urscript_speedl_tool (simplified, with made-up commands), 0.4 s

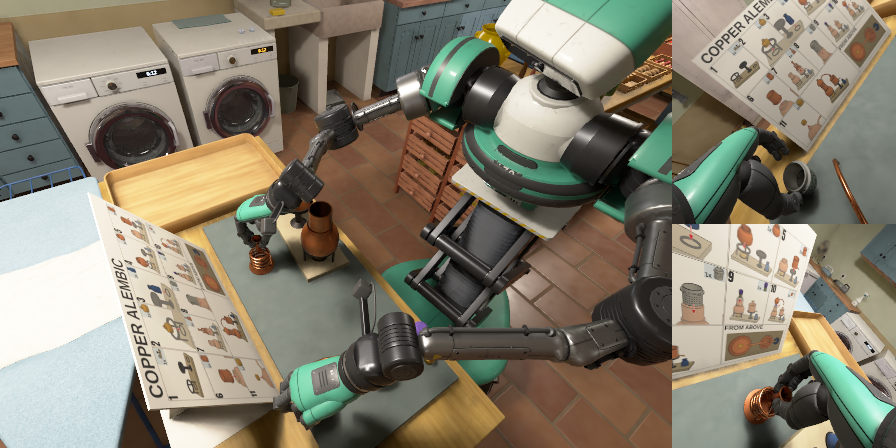R -144 597 493, 0 100 0, -95 0 31, 6, tips 16 36 124, 23 56 125, 6 57 125, -10 40 64, -21 39 57. L -6 607 178, 0 100 1, 98 0 20, 54, tips 15 -12 125, 24 -81 125, 6 -81 125, -10 -40 66, -21 -39 59. Camera 694, 4 73 68, 100 -5 0

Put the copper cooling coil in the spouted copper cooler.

right: speedl(in_tool([-0.001, 0.001, -0.093, 0.00, -0.01, -0.43]), a=5)
right: rq_move(255)
right: set_thumb([0.001, 0.006, -0.003])
right: set_index([0.000, -0.003, -0.001])
right: set_middle([0.000, -0.002, -0.001])
right: set_ring([0.000, 0.000, -0.010])
right: set_little([0.002, 0.001, -0.006])
left: speedl(in_tool([0.000, 0.000, 0.000, 0.00, 0.00, 0.00]), a=5)
left: rq_move(112)
left: set_thumb([0.000, 0.000, 0.000])
left: set_index([0.000, 0.000, 0.000])
left: set_middle([0.000, 0.000, 0.000])
left: set_ring([0.000, 0.000, 0.000])
left: set_little([0.000, 0.000, 0.000])
